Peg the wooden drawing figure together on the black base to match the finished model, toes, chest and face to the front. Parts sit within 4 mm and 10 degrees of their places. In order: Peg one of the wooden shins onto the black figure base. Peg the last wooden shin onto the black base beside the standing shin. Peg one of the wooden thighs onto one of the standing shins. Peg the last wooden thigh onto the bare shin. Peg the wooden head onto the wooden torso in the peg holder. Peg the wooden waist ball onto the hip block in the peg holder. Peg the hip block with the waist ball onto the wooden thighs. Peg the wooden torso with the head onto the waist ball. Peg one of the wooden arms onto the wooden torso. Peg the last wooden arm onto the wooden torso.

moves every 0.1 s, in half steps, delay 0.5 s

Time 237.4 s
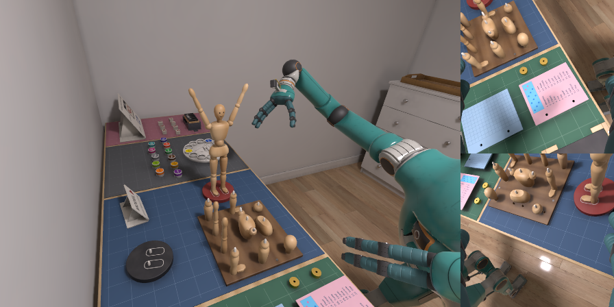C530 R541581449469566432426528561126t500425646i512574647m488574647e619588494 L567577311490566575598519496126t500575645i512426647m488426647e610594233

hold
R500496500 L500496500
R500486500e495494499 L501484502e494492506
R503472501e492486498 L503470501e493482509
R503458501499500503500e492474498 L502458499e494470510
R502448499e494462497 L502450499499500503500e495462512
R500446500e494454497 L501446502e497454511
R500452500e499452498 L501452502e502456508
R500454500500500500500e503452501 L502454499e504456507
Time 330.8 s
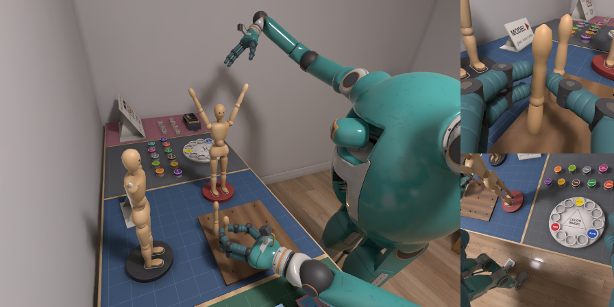C530 R511541533459567438436528572126t500425646i512574647m488574647e595542549 L503622364420509560560500580011t500516645i512488646m488487647e612602289

L442416516486508496500
L442416516485508495500
L442414516485506495500
L442412516485506495500
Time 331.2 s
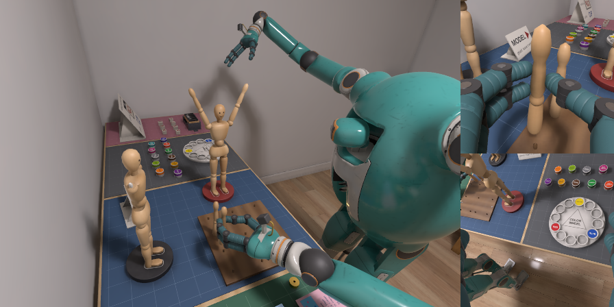C530 R511541533459567438436528572126t500425646i512574647m488574647e595542549 L499611366421513560561501579011t500515646i512488646m488487647e606600289

L442414516485508495500
L442414516484508496500
L440414517484506496500
L440414517486506496500
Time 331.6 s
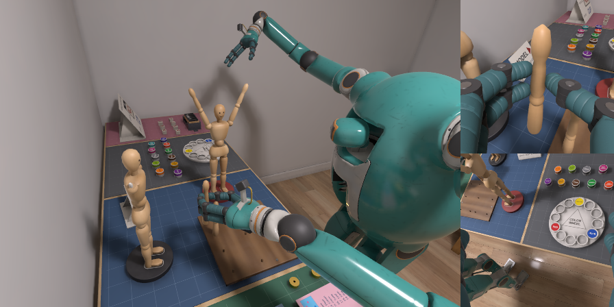C530 R511541533459567438436528572126t500425646i512574647m488574647e595542549 L487593369425521563566508575011t500515646i512488646m488487647e589587288

L443414517486508496500
L446420515485508495500
L453430514488506495500
L461446509492504498500
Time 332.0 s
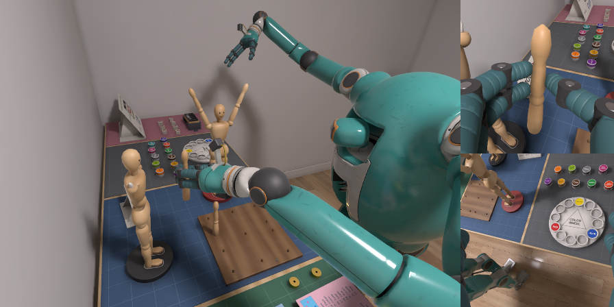C530 R511541533459567438436528572126t500425646i512574647m488574647e595542549 L475575373430531564570515570011t500515646i512488646m488487647e573571292

L474466504495502499500
L486480499496500500500
hold
hold
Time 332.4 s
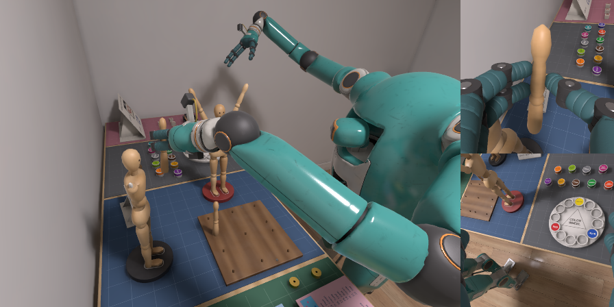C530 R511541533459567438436528572126t500425646i512574647m488574647e595542549 L463558377434540564574519564011t500515646i512488646m488487647e559559302

hold
L498500501
hold
L500500500
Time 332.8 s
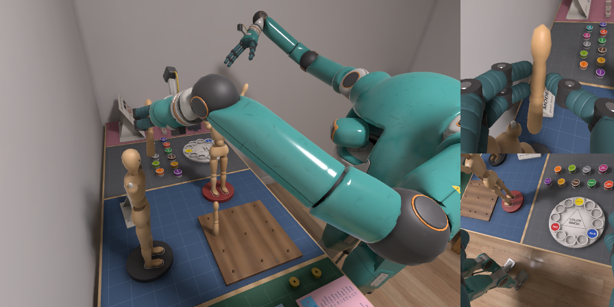C530 R511541533459567438436528572126t500425646i512574647m488574647e595542549 L458551377436543563575522562011t500515646i512488646m488487647e556554306

L495500499499500498500
L485498497501498497500
L475496496500498496500
L465494495500498496500
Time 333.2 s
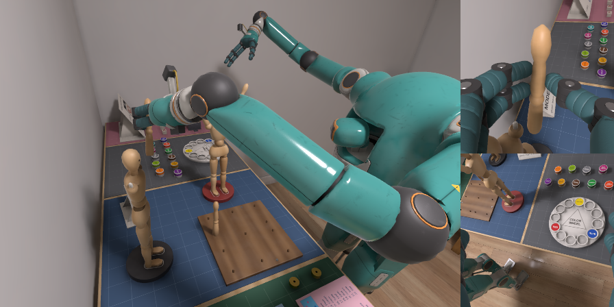C530 R511541533459567438436528572126t500425646i512574647m488574647e595542549 L458551378436543563575522562011t500515646i512488646m488487647e556554306

L466498494500498496500
L480504493
L491508493
L498510492
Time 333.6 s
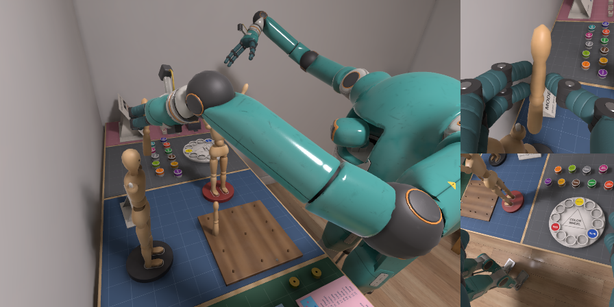C530 R511541533459567438436528572126t500425646i512574647m488574647e595542549 L455551377436545562575520563011t500515646i512488646m488487647e554553309

L499512494
L500510496
L501506497
hold
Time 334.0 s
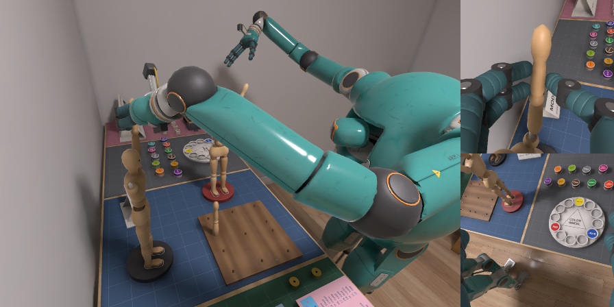C530 R511541533459567438436528572126t500425646i512574647m488574647e595542549 L450551376436546562575519563011t500515646i512488646m488487647e552552313

hold
hold
L500504500497500499500
L500508500495500499500
